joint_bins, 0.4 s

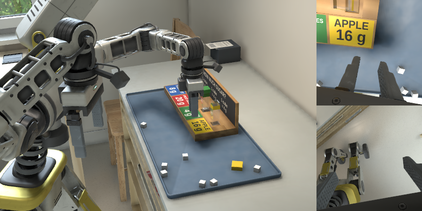R joints 158 69 -112 119 133 -115 55, 260 -292 1178, 0 0 -100, 0 -100 0, 110. L joints 89 54 -81 110 92 -98 71, 418 230 970, 0 1 -100, 27 -96 -1, 32. Torso joints 386. Base. Camera 548 -1032 1624, -17 88 -45, 99 16 -6

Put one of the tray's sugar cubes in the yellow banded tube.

128 127 128 126 129 127 128 255 119 84 112 133 114 145 167 73 126 128 128 128
